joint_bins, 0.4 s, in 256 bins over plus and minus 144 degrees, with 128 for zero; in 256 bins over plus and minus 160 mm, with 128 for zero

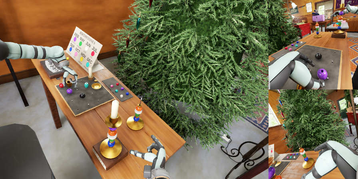R joints 4 40 -9 111 98 -49 43, 432 -173 184, 0 93 -37, 100 0 0, 61, tips 13 -11 103, 13 89 104, 5 36 63. L joints 25 58 -31 55 150 -92 -26, 398 399 47, -40 -47 -79, -76 65 0, 29, tips 13 -11 105, 13 -68 106, 5 -37 62. Torso joints 361. Base. Camera 172 -323 662, 56 52 -64, 76 -63 15

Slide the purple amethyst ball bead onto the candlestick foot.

128 128 128 128 128 128 128 191 128 128 128 128 128 128 128 128 128 127 127 129 129 126 129 128 89 128 128 128 128 128 128 128 128 128 128 128 128 128
